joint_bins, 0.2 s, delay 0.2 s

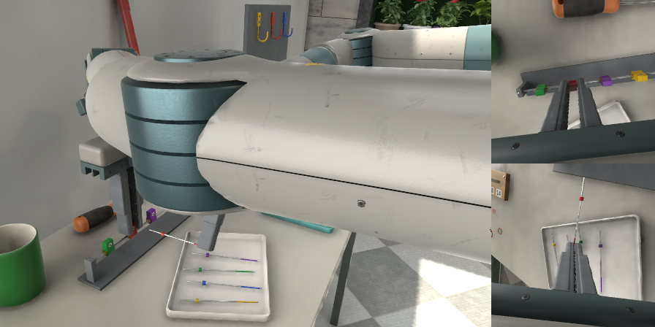R joints 81 41 -95 106 -87 50 -119, 597 -68 55, 6 55 -83, 0 -83 -55, 1. L joints 85 -5 -91 45 87 -86 41, 739 -65 58, -1 0 -100, -15 -99 0, 14. Torso joints 665. Camera 401 396 426, 26 -87 -41, -95 -30 5

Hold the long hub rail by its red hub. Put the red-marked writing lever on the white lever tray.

136 126 120 137 120 148 129 1 128 128 128 128 128 128 128 1 128
